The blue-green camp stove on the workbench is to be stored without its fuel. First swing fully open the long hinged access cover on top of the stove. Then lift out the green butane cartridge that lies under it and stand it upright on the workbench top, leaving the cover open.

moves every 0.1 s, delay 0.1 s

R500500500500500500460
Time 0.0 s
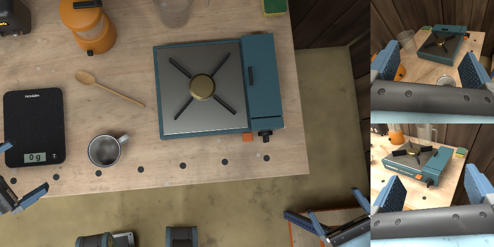C583 R582694231452507588585477548094e558714105 L431667249584507554548537421094e321699165

R498501504499501500460
R496502510497502500460
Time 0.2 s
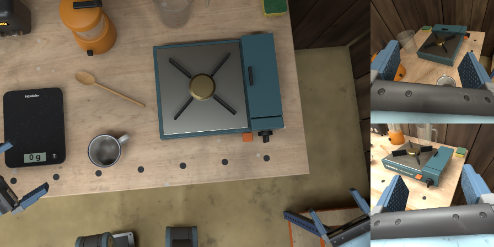C583 R581694232453508588585477548064e558714105 L431667249584507554548537421094e321699165

R492504518493503499472
R489507526489504499500
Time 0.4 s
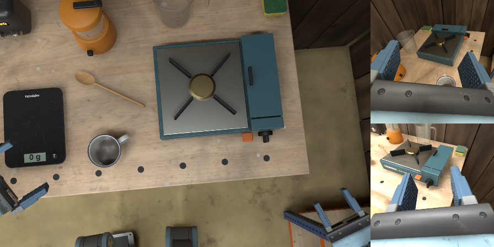C583 R580695234454510588586479547054e559714105 L431667249584507554548537421094e321699165

R486509534487506499500e525502520
R483510540485507498500e523507531
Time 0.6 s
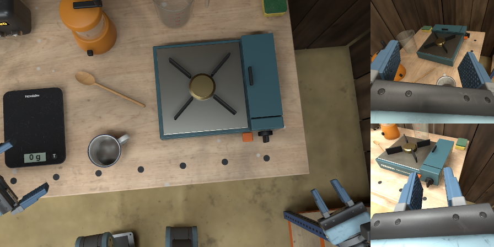C583 R576697243458521588588483545036e566714110 L431666249584507554548537421094e321699165

R481510543484508498500e518512542
R481510543483508498500e509516550
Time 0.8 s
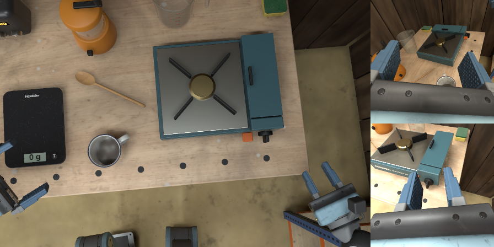C583 R572699253464533587590487542036e570717120 L431667249584507554548537421094e321699165

R482510542483508498500
R482510542483508498500e493518561
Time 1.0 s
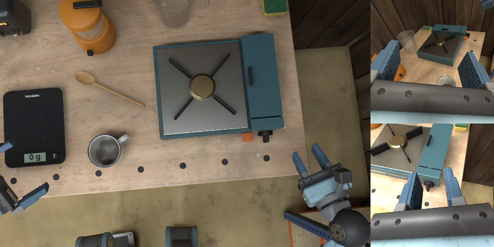C583 R568702262470545584592491538036e571721132 L431666249584507554548537421094e321699165

R482510542483508498500e471521569
R482510542483508498500e450521574
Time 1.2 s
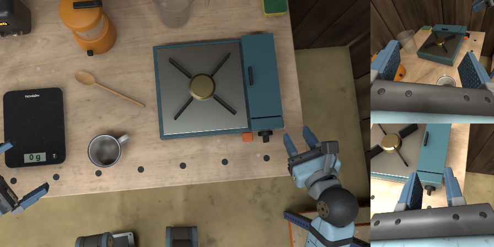C583 R564704272476556579594494533036e565725147 L431666249584507554548537421094e321699165

R481510542483508498500e441514575
R480510541483508498500e439504572
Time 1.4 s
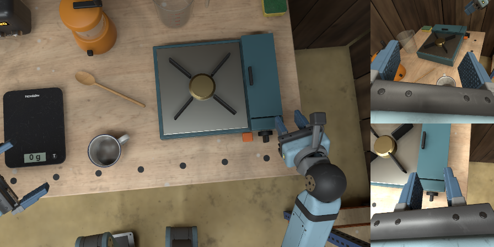C583 R561706279480563575596497529036e559728156 L431667249584507554548537421094e321699165

R481509541483508498500e440495569
R481509541483508498500e441487565
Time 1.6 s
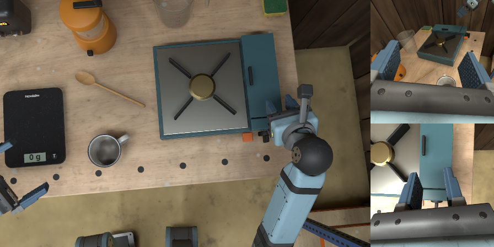C583 R557708288485573567597499523036e545729172 L431666249584507554548537421094e321699165

R481509539484507498500e449482558
R482509536485507498500e464480549
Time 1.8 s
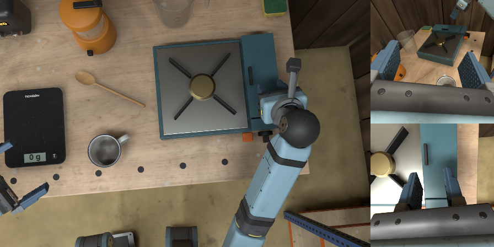C583 R551711300490583555599500516036e527724193 L431667249584507554548537421094e321699165

R487507528488506498500e476482536
R492504518493503498500e483487523
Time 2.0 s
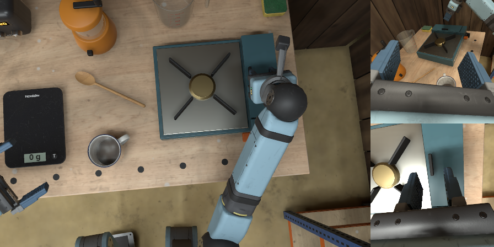C583 R548712305493587549599501513036e524721198 L431667249584507554548537421094e321699165

R495503511496502499500e490492514
R496502508497502499500e496494510
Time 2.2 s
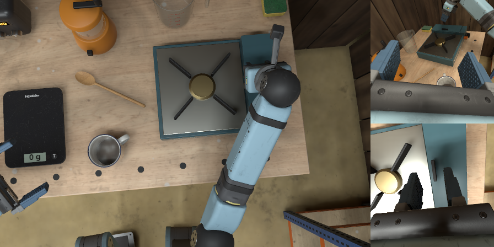C583 R547713309495590544599500510036e519718205 L431667249584507554548537421094e321699165

R498501505498501500500
R499501502499500500500
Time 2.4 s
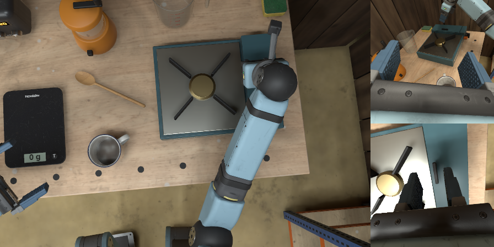C583 R546713310496590543600500509036e518717206 L431666249584507554548537421094e321699165

hold
hold
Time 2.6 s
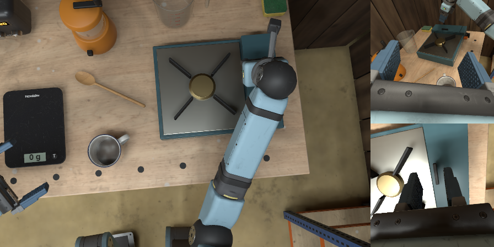C583 R546713310496591542600500509036e518717206 L431667249584507554548537421094e321699165

R500501500
R501511501
R501523501
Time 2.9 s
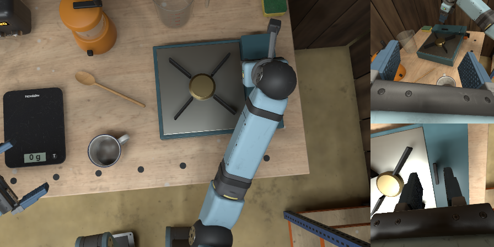C583 R546713310496591542600500509036e518717206 L431667249584507554548537421094e321699165

R501528501
R501528501
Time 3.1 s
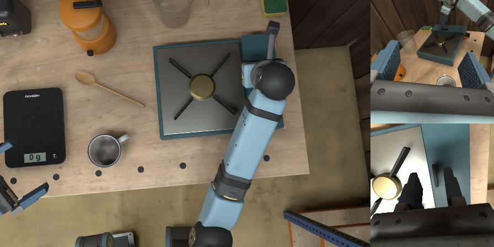C583 R546720311496591542600500510036e518718204 L431667249584507554548537421094e321699165

R501525500e503505491
R501519500
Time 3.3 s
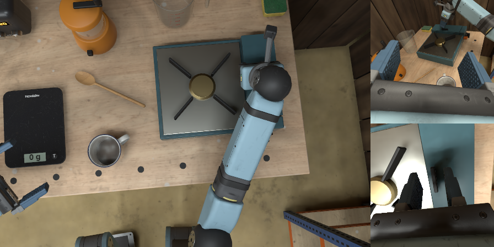C583 R546726311496591542600500510036e519719202 L431667249584507554548537421094e321699165

R501510500
R500503499
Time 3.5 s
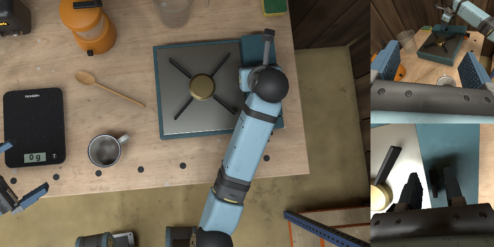C583 R547730311496591542600500510036e519719201 L431667249584507554548537421094e321699165

hold
R500500500500500500464
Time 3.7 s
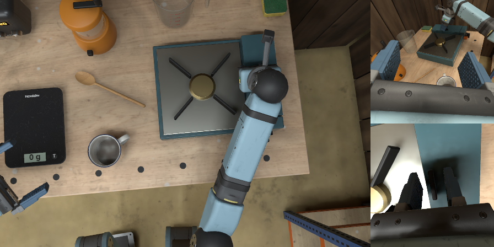C583 R547730311496591542600500509036e519720201 L431667249584507554548537421094e321699165

hold
hold
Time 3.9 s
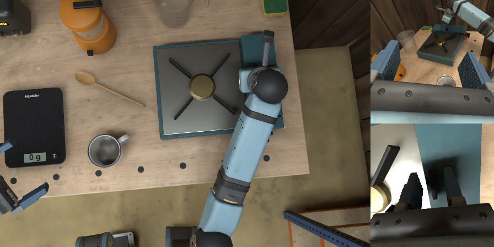C583 R547730311496591542600500509036e519720201 L431667249584507554548537421094e321699165

hold
R500500500
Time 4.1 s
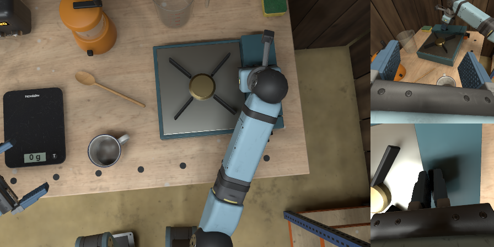C583 R547730311496591542600500509007e519719201 L431667249584507554548537421094e321699165

hold
R500499500500500501500
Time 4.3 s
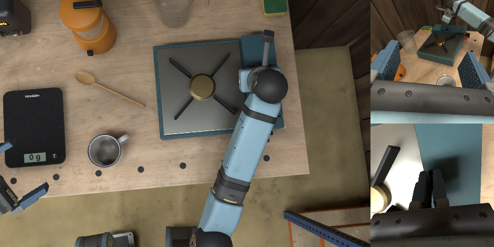C583 R547730311496591542600500509007e519719201 L431667249584507554548537421094e321699165

R503496500499500506500
R506493500499500512500
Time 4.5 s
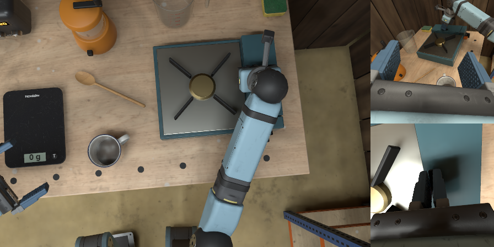C583 R547730311494591542600502509007e519719202 L431667249584507554548537421094e321699165

R508491501499500514500
R509491501499500515500
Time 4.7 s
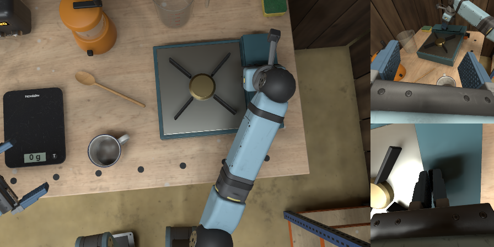C583 R548728311487590541599510509007e519718203 L431667249584507554548537421094e321699165

R510491501498500516500
R511491501498500516500
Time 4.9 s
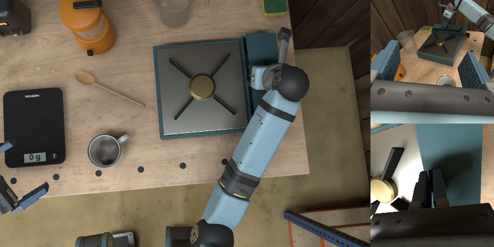C583 R550726311473588540596525509007e520716209 L431667249584507554548537421094e321699165

R511492501499500516500
R512493501499500515500e510493513
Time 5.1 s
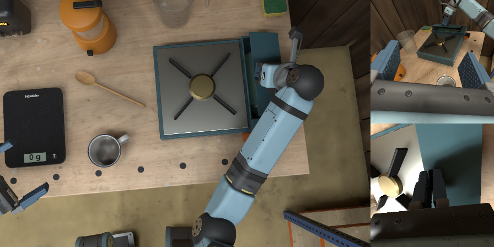C583 R553724311462584539592538509007e521714212 L431667249584507554548537421094e321699165

R512494501499500515500e512493513
R512495501499500515500
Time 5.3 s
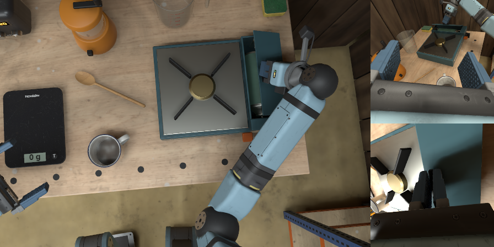C583 R555723312451579538587550508007e524712215 L431667249584507554548537421094e321699165

R511496501499500513500
R508497501499500509523
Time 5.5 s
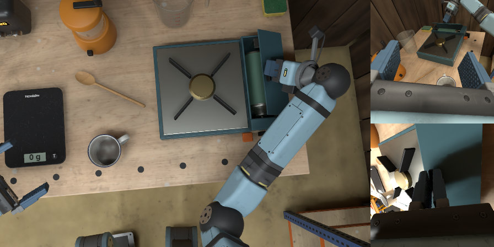C583 R557722312444574537581557508007e525711217 L431667249584507554548537421094e321699165

R504499500500500504500
hold
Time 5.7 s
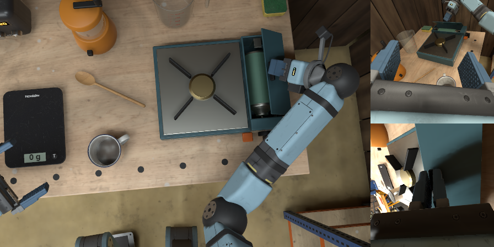C583 R559721312438569537576565507007e526710219 L431667249584507554548537421094e321699165

hold
R500500500
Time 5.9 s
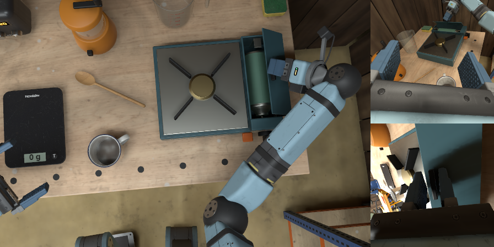C583 R560721312438569537576565507030e526710219 L431667249584507554548537421094e321699165

hold
R500501500500500499533
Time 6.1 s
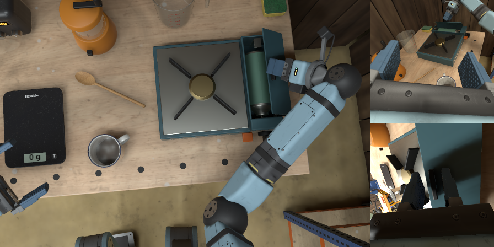C583 R560721312438569537576564507030e526710219 L431667249584507554548537421094e321699165

R501503500500500493500
R502505500501500487500
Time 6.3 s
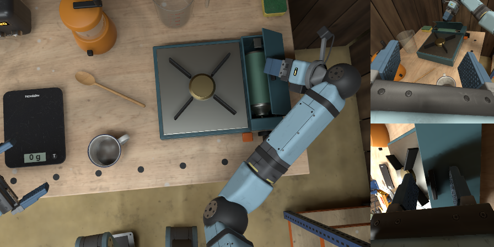C583 R560722312441572537579561507063e526710218 L431667249584507554548537421094e321699165

R502507500502500483500
R505506501502500482500
